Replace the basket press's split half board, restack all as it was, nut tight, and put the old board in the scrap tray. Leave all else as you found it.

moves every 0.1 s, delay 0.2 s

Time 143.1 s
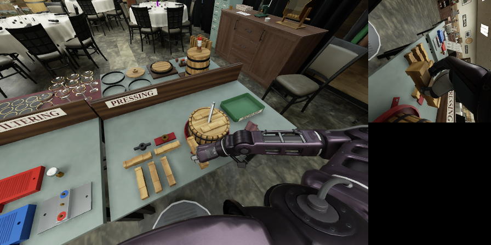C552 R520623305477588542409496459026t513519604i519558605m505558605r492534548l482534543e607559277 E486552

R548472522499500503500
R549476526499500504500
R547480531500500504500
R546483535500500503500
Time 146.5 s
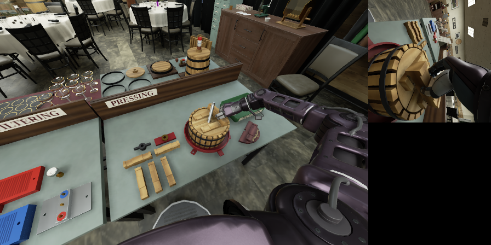C552 R547623356467585541411486457026t513519604i519558605m505558605r491535547l482535542e597564291 E486552

R499501499502500496500
R497501498504500492500
R496502497504500490500
R496501497504500492500
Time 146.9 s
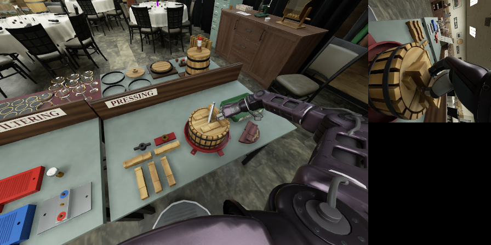C552 R547625356471585543410491457026t513519604i519558605m505558605r491535547l482535542e597564291 E486552

R498501498502500495500
hold
hold
hold
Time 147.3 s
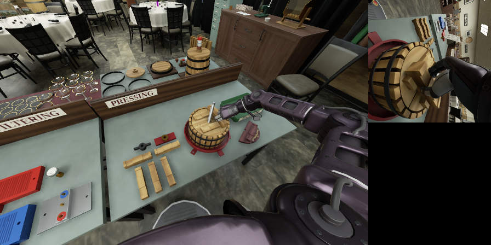C552 R547625356478586546410500457026t513519604i519558605m505558605r491535547l482535542e598563291 E486552

Rt500512498i500494499m499493498
R498499499499500499500t501500500i500499500m500499500
Rt500498500i500502500m500502500
Rt500496500i500504500m500504500
Rt500491500i500511500m500512500r500500501l500500501
Rt500491500i500510500r500498503l500498504
